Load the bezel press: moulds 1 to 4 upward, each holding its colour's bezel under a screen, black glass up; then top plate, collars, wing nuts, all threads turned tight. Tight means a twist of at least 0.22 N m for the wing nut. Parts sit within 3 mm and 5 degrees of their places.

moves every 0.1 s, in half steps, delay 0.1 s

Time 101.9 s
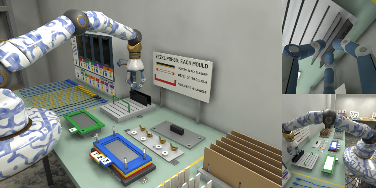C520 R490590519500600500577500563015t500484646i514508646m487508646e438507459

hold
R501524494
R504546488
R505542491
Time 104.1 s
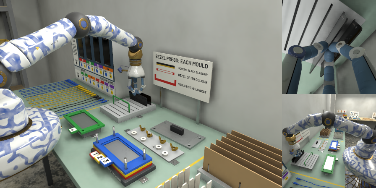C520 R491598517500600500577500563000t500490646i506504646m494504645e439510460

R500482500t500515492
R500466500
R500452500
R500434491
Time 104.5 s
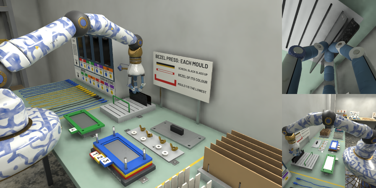C520 R491594517500600500577500563000t500490646i505504645m494504645e439508459

R501418478498498504500
R499424452494498508500
R497452421489500512500
R496478401487500516500
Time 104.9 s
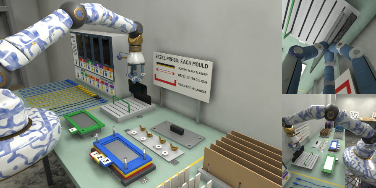C520 R491579512498600498577503564000t500491646i505504645m494504645e438499455

R496492392487500516500
R496500389486500518500
R496502389484500517500
R497504390484500517500
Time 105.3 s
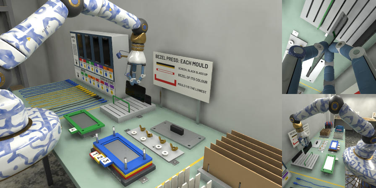C520 R490576489486599490576517563000t500491646i505504645m494504645e439490446

R496504392484500517500e509484475
R495504391486500518500e509488475
R496504392486500518500
R497504390484500517500
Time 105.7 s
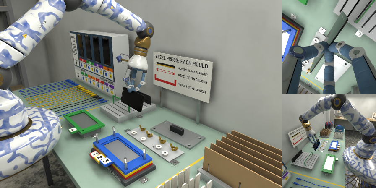C520 R489577466475595480573532561000t500491646i505504645m494504645e440485439

R497504390484500517500
R495504391484500517500
R496504392484500517500
R496508392484500517500
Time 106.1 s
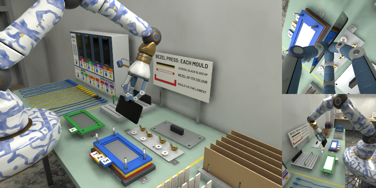C520 R487578442464588471568547556000t500491646i505504645m494504645e444484433

R496512393487500516500
R494522400487500516500
R495536411484500517500
R493544437485500515500
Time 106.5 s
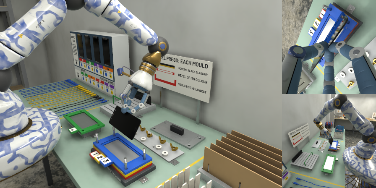C520 R486580418453580463562560551000t500491646i505504645m494504645e449486427

R494544469490498510500
R494532490494498506500
R496518498
R498508499499500502500
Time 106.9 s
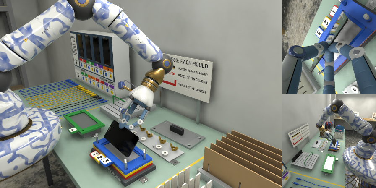C520 R485589409447573456556569546000t500491646i505504645m494504645e455493428

hold
hold
hold
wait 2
R495506497496500498500
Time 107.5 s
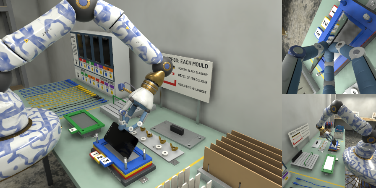C520 R484590409446572456555569546000t500491646i505504645m494504645e455494428

R491514495
R491516495499500497500
R496514495
R497510496
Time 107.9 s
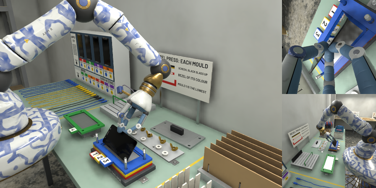C520 R483592409447572455556569545000t500491646i505504645m494504645e455494429

R496508498
R495504497
R495500497
hold
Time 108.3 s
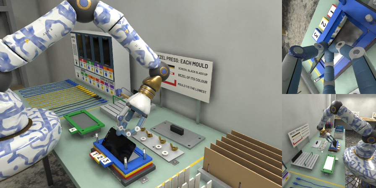C520 R482594408447572455556569545000t500491646i505504645m494504645e455494429

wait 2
Rt500508496i491494494m509494494
Rt500499500i499500500m501500500
Ri501500500m499500500
Rt500499500i501501500m499501500
Rt500499499i502501499m498501499
Rt500498499
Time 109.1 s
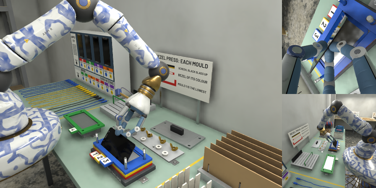C520 R482594408447572455556569545004t500488646i507505646m492505645e455494429

Rt500496500i503501500m497501500
Rt500498500
hold
Rt500501500
R504504502
R510514507
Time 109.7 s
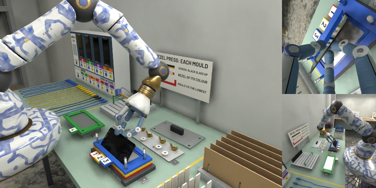C520 R482594408447572455556569545010t500485646i510506646m490507645e455494429

R514520512
R513520509
R510520507
R508520506
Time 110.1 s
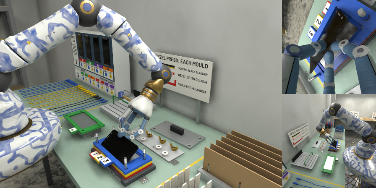C520 R484598410447572455556569545009t500486646i510506646m490507645e457498430

R508518506
R508512506
R510506507
R510502507
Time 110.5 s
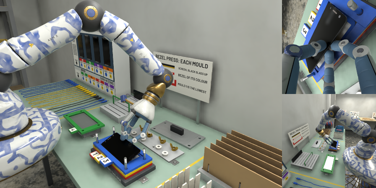C520 R486602411447572455556569545009t500486646i510506646m490507645e459502430

R511498508
R512492511i501501500m499500500
R506480514503500495500t500499500i502501500m498501500
R496460520510500485500i503501501m498501501
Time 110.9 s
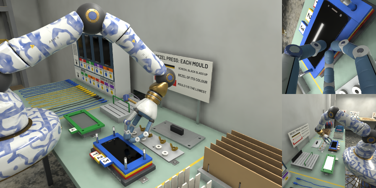C520 R489601413447572455556569545010t500486646i511507646m489507645e460504431

R488448523518500480500t500499501m498501501
R487450520518500478500t500499501m498501501
R492462516514500482500
R495474513508500489500
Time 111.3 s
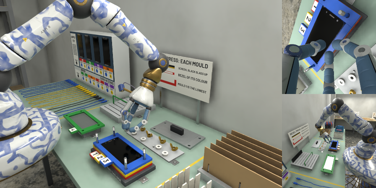C520 R487592418458583463565556552014t500485647i513507647m487508646e451489428

R498486508506500494500
R499494502
hold
hold
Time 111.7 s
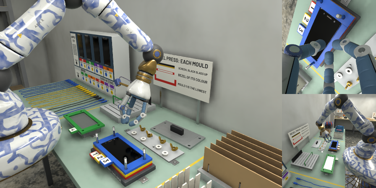C520 R487589420463587467568549554015t500484647i513507647m487508646e447484427

hold
hold
R492502507503492499500t500498500i503502500m498501500
R482502513506484501500t500492500i507504500m493504500
R472502519509474500500t500487500i512507500m488506500
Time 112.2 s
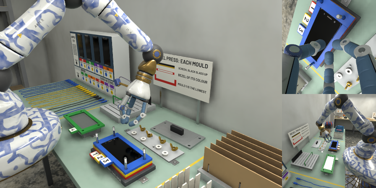C520 R486589420464587467567549556016t500484647i514508647m486508646e447483427

R468504522512468499500t500484500i514508500m485508500
R464506524514466499500t500483500i516509500m484509500
R462506525514466499500t500482500i516509500m484509500
R462504525513466500500t500482500i516510500m484509500
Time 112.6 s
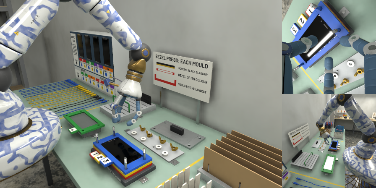C520 R480590425471590467552544573050t500466647i528516647m471516646e441478427

R464504526513466500500t500482500i516510500m484510500
R464504524512466499500t500483500i516510500m484510500
R463506523513466498500t500483500i516509500m484510500
R462506525514466499500t500484500i516509500m484509500
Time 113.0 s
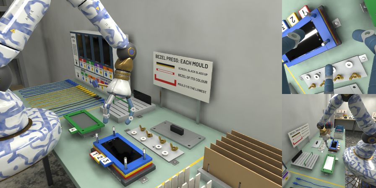C520 R472591430480593469531536588096t500443647i548528647m452528647e435473425

R464504524513464500500t500487499i513507499m487507499
R464504524513464500500t500492499
R463506523513466500500
R463506523513466500500t500498500m499501500
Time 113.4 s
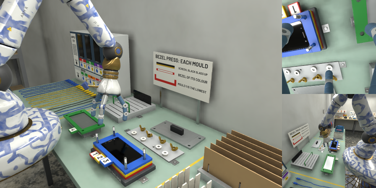C520 R464593436488596475507526596133t500426647i565537647m435537646e429469424

R463506523513466500500
R464508524514466499500
R463510523514466499500
R464512524513466500500
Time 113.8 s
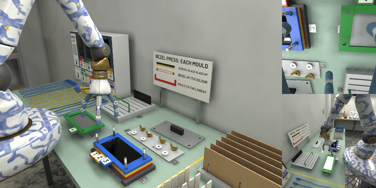C520 R457595441495598482481517597136t500423647i566538647m434538646e424466422

R464514524513466500500
R465516522513466500500
R464516521513466500500
R465514522513468500500
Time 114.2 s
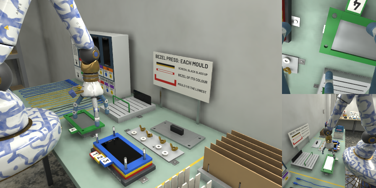C520 R449598447499600491457508590136t500423647i566538647m434538646e422465421

R471512521512472499500
R479510514509480500500
R486506509504488500500
R494504503503494499500
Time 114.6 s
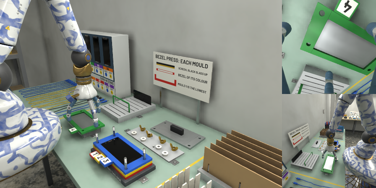C520 R443601452500600499439501579136t500423647i566538647m434538646e422465421

R496502503502496501500
hold
hold
R500520500
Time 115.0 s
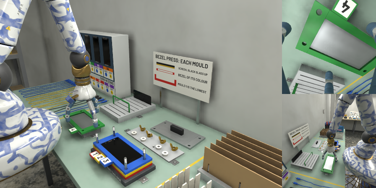C520 R442601452500600500436500577136t500423647i566538647m434538646e423465422

R498538499
R500532500500502500500
R501516498
R499506497
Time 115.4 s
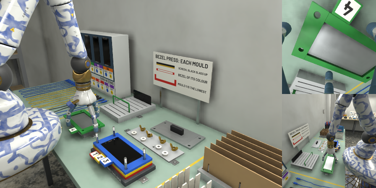C520 R442607452500600500437500577136t500423647i566538646m434538646e426468426

hold
hold
hold
Rt500507500i495497500m505497500
Rt500512500i490494500m510494500
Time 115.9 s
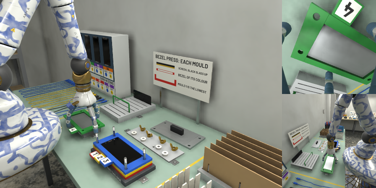C520 R441608452500600500437500578136t500424647i565538647m434538646e426469427

Rt500512500i490494500m511494500
Rt500508500i496498500m504497500
Ri500501500m499501500
Rt500496501i492496501m508496501
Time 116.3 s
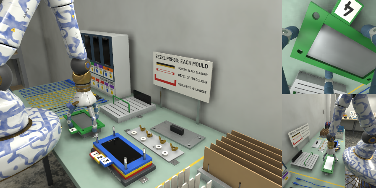C520 R441608452500600500437500578116t500437647i559533646m441533646e426469427

Rt500503501i481490501m519490501
Rt500512502i473485500m528485500
R500492500t500514501i473487500m528486500
R500478500t500514501m527488500
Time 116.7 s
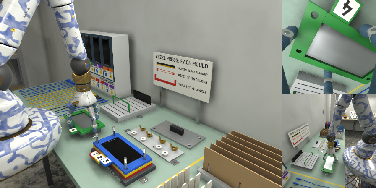C520 R441608452500600500437500578112t500436648i557530647m443530647e426469427

R510464485
R529452459
R545446438i473490499m527489499
R552452428
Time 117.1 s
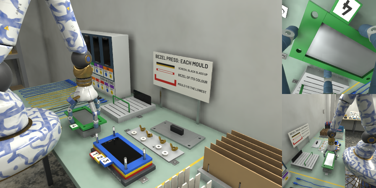C520 R446599446500600500437500578112t500436648i557529647m443529647e423465419

R554462424
R556470421500500500500
R557476419
R559482418
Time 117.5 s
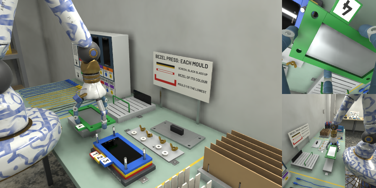C520 R457592429500600500437500578112t500436648i557529647m443529647e420461406

R559488418
R559492418i472490499m528490499
R559498418
R559506418
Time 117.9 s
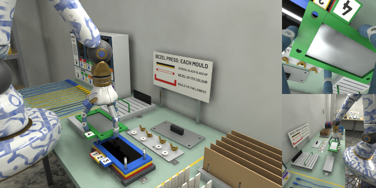C520 R470589411500600500437500578112t500436648i557529647m443530647e423461398

R551510430e536516479
R539510448
R524506468501498498500
R515502481
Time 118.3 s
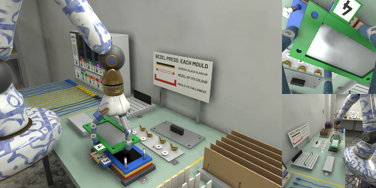C520 R480592397500600500437500577112t500436648i557530647m443530647e430464393

R507498490
hold
hold
hold
Ri472491499m528491499
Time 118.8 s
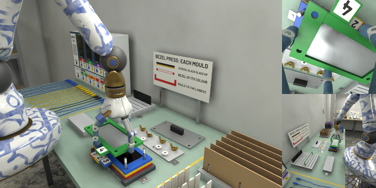C520 R482592395500600500436500577112t500436648i557530647m443530647e431465391

hold
R497498501
hold
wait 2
R522500496
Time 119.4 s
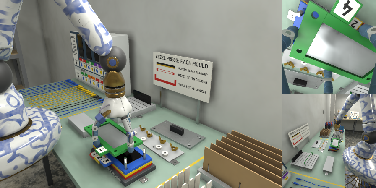C520 R481592395500600500436500577112t500436648i557530647m443530647e431465391

R541504490501500503500
R537506490
R519506494
R505506498i471491499m529491499
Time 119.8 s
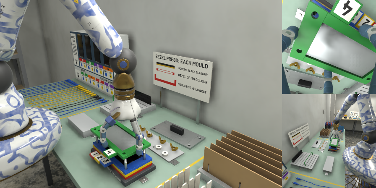C520 R488593394499600500436499577112t500437648i557530647m443530647e436468390

R503510499
R501514498
R500514500
R499508502
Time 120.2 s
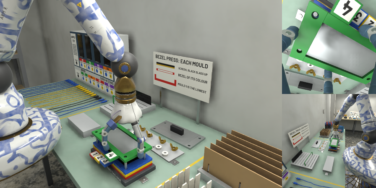C520 R488596394499600500436499577112t500437648i557530647m443530647e438469390

hold
hold
hold
R498506499
R498512499
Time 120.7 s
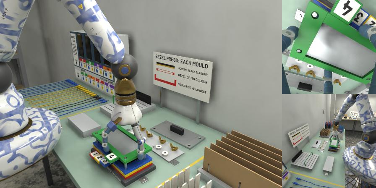C520 R488597394500600500436500577112t500437648i557530647m443530647e439470390

R500510500
R500504500t500512500i470492499
hold
hold
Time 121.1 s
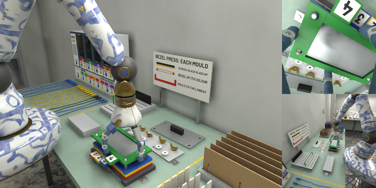C520 R488599393500600500436500577112t500437648i557531647m443531647e440471389

R500498500498502504500
R501498498497502505500
R501504498
R500506500
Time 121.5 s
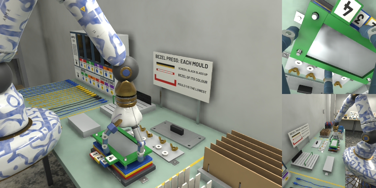C520 R489599393498600499437499577112t500437648i557531647m443531647e440471390

R499504502
hold
R500498500
hold
R500500500
R500512500
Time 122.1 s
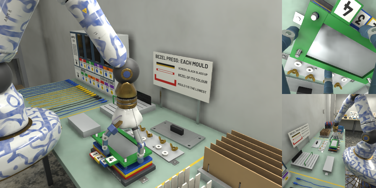C520 R488600393498600499437499577112t500437648i557531647m443531647e441472390

R500524500
R502522501502498501500t500511501m530492499
R500512500
R500502500501500498500
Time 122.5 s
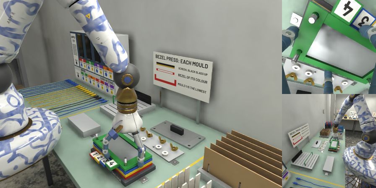C520 R489604393498600499436499577112t500437648i557531647m443531647e444474390

R500502500
hold
hold
R500498500500500500500
hold
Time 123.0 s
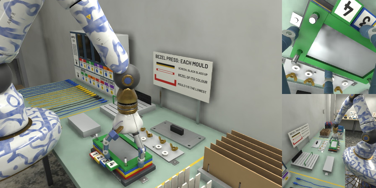C520 R489604393498600499436499577112t500438648i557531647m443532647e444474390

hold
hold
R500500500t500506501i482494501m517494501
Rt500501500i497499500m503499500
Rt500499500i501500500m499500500
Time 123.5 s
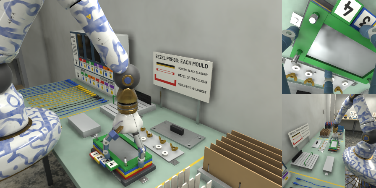C520 R489604393498600499436499577113t500437648i557531647m443532647e444474390

Rt500499500i501501500m499501500
Rt500498500i501501500m499501500
Rt500497500i502502500m499501500
Rt500497500i503502500m498502500
Ri502502500
Rt500498499i500501500m499501500
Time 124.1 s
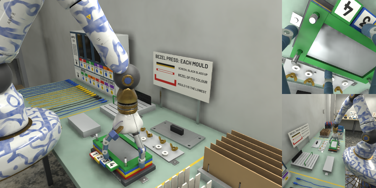C520 R489604393498600499436499577122t500433648i562534646m439534646e444474390

Rt500498499m500501500
R500494500t500498499
R500482500i500501500
R499468502
R497454510
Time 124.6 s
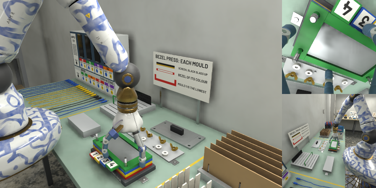C520 R489602393498600499436499577123t500431647i561534646m439535647e443473390

R499452515
R499468511500500500500
R500484504
hold
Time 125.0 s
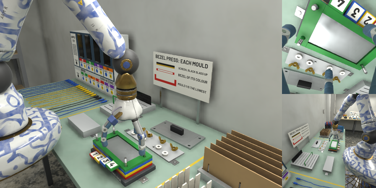C520 R488594396498600499436499577124t500431647i561535646m439535647e437469391

hold
R500500500
hold
R498498508500504500500t500504500i496498500m504498500
R496494525500510500500t500510500i491495500m509495500
